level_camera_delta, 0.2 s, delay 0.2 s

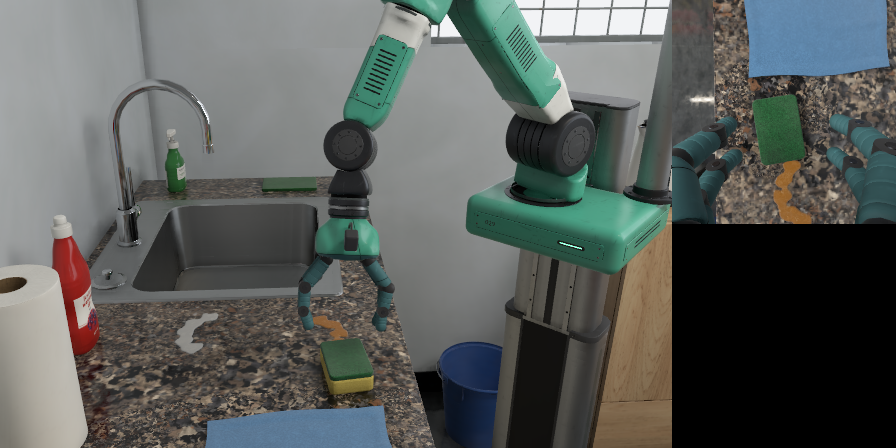R 9 485 810, -5 94 -33, -100 -7 -6, 89, tips 18 -53 147, 18 52 147, -18 52 147, -18 -52 147. Camera 1489, 0 38 92, 100 0 0

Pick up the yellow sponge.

R503545495504500495490t500504500i500496500m500496500r500504500
